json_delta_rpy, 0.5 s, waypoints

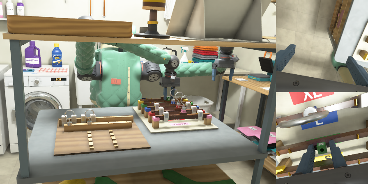R 544 204 101, 0 0 -100, 0 -100 0, 32. L 516 565 208, 0 0 -100, 0 -100 0, 110. Base. Camera 1830 -345 500, -93 26 -26, 26 97 5

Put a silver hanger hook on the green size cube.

{"right": {"position": {"x": 17.6, "y": -46.4, "z": 28.1}, "rotation": {"roll": -0.1, "pitch": -0.3, "yaw": 9.2}}, "left": {"position": {"x": -0.3, "y": 0.0, "z": 0.1}}}
